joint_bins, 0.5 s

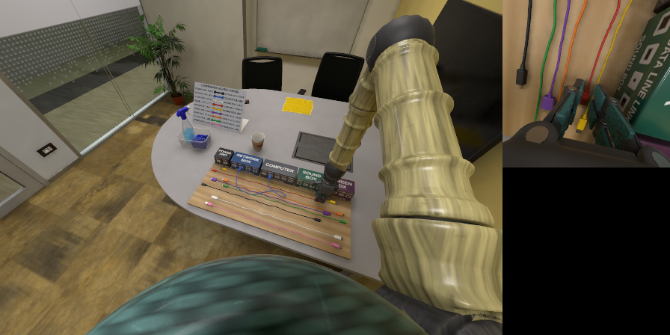R joints 114 18 -12 108 38 -6 58, 593 -450 49, 0 0 -100, 89 -46 0, 20. Torso joints 791. Camera 127 -12 887, 65 -10 -75, -15 -99 0

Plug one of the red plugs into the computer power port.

124 130 130 126 128 130 127 46 128
